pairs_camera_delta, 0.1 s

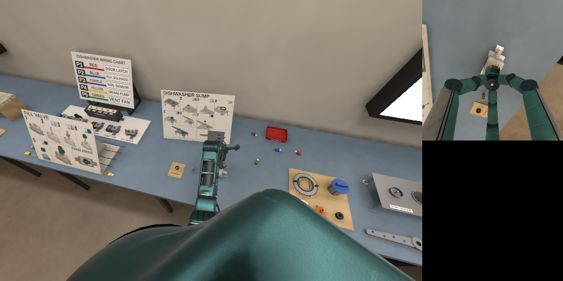R 29 114 873, 0 59 81, -36 76 -55, 26, tips 0 -21 152, 17 10 153, -19 11 152. Base. Head -49 54. Camera 1716, 0 -58 -81

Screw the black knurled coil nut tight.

position x=+0 y=+0 z=+0 rotation rx=+0.0 ry=+2.6 rz=+3.7 grip=-16 thumb thumb_x=+0 thumb_y=+2 thumb_z=+0 index index_x=-4 index_y=-2 index_z=+0 middle middle_x=+0 middle_y=+0 middle_z=+1 | base forward=+0 left=+0 turn_left=+0.0
